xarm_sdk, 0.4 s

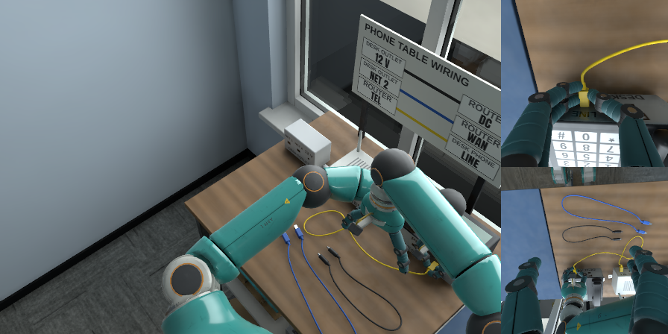R 434 56 280, 0 0 -100, 0 100 0, 126, tips 0 -75 146, 12 74 147, -12 74 147. L 615 1 49, -2 -8 -100, 8 99 -8, 7, tips 0 12 144, 12 -11 146, -12 -13 146. Base. Camera -64 -253 1175, 37 54 -76, 78 -62 -7
right.set_servo_cartesian([434.5, 56.3, 280.0, 180.0, 0.1, -180.0])
right.set_gripper_position(850)
right.move_thumb(0.0, -74.9, 145.6)
right.move_index(11.5, 73.6, 146.7)
right.move_middle(-11.5, 73.6, 146.7)
left.set_servo_cartesian([615.3, 0.6, 49.0, -175.3, -0.7, 175.2])
left.set_gripper_position(44)
left.move_thumb(0.0, 12.1, 144.0)
left.move_index(11.5, -10.6, 145.8)
left.move_middle(-11.5, -12.5, 146.2)
base.move(0.0, 0.0, 0.0)

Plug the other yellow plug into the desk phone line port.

right.set_servo_cartesian([435.8, 56.0, 279.6, 180.0, 0.0, -180.0])
left.set_servo_cartesian([612.2, 0.6, 48.8, -175.2, -0.3, 175.4])
left.set_gripper_position(0)
left.move_thumb(0.0, -11.8, 131.0)
left.move_index(11.5, 8.3, 136.8)
left.move_middle(-11.5, 7.2, 137.2)
base.move(0.4, -0.1, 0.0)
